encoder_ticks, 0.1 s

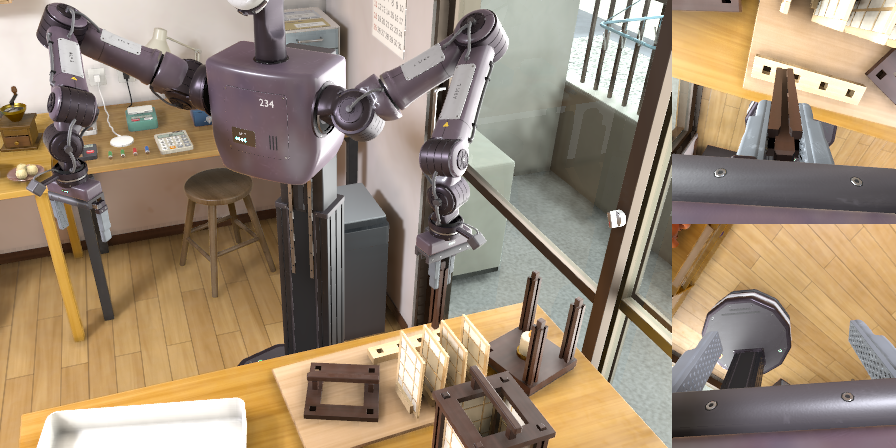R joints -42 134 43 112 -70 25 147, 451 -256 1077, 0 0 -100, 0 -100 0, 110. L joints 35 135 -64 134 -52 13 -20, 202 475 1002, 0 0 -100, 84 -55 1, 21. Torso joints 780. Base. Camera 1355 784 1879, -76 -37 -53, -43 90 -1
1571,3569,2538,3326,1251,2338,3722,110,2448,3585,1318,3576,1458,2198,1816,21,780,0,0,2048

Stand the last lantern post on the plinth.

1571,3570,2538,3326,1251,2338,3723,110,2437,3587,1254,3487,1493,2221,1736,12,780,0,0,2048
